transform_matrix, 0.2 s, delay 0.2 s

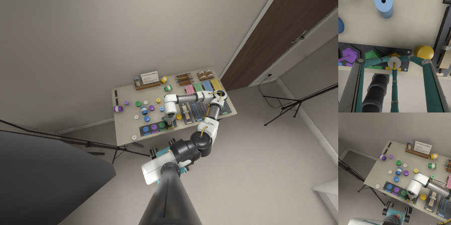R 301 -156 43, 0 0 -100, -56 -83 0, 33, tips 0 -23 199, 19 11 199, -21 12 199. Camera 47 -32 1016, 33 -15 -93, -42 -91 0
matrix: 0.829 -0.559 -0.002 0.301 -0.559 -0.829 0.002 -0.156 -0.003 0.000 -1.000 0.043; gripper: 0.033; thumb: 0.000 -0.023 0.199; index: 0.019 0.011 0.199; middle: -0.021 0.012 0.199

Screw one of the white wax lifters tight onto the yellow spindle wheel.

matrix: -0.172 -0.985 -0.005 0.300 -0.985 0.172 0.002 -0.157 -0.001 0.005 -1.000 0.041; gripper: 0.019; thumb: -0.001 -0.013 0.196; index: 0.004 0.004 0.195; middle: -0.005 0.003 0.194
